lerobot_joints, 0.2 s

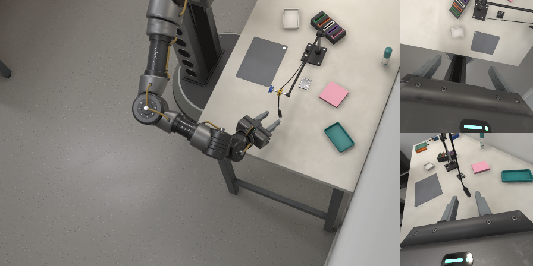R joints 18 68 -27 85 -58 41 24, 459 -413 100, 27 86 -44, 95 -30 -1, 40. L joints 143 0 -97 117 -54 43 -142, 316 -23 397, 0 0 -100, 0 -100 0, 110. Torso joints 757. Camera 805 -1070 1712, -31 29 -91, 88 44 -16
{"right_j1.pos": 18.2, "right_j2.pos": 68.1, "right_j3.pos": -26.7, "right_j4.pos": 84.6, "right_j5.pos": -58.4, "right_j6.pos": 40.6, "right_j7.pos": 23.8, "right_grip.pos": 36, "left_j1.pos": 143.1, "left_j2.pos": -0.2, "left_j3.pos": -97.3, "left_j4.pos": 117.3, "left_j5.pos": -53.8, "left_j6.pos": 42.5, "left_j7.pos": -141.7, "left_grip.pos": 100, "t1.pos": 757.0}

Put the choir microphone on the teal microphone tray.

{"right_j1.pos": 17.9, "right_j2.pos": 65.3, "right_j3.pos": -26.5, "right_j4.pos": 86.8, "right_j5.pos": -57.0, "right_j6.pos": 36.6, "right_j7.pos": 25.7, "right_grip.pos": 36, "left_j1.pos": 143.1, "left_j2.pos": -0.2, "left_j3.pos": -97.3, "left_j4.pos": 117.3, "left_j5.pos": -53.8, "left_j6.pos": 42.5, "left_j7.pos": -141.6, "left_grip.pos": 100, "t1.pos": 757.1}
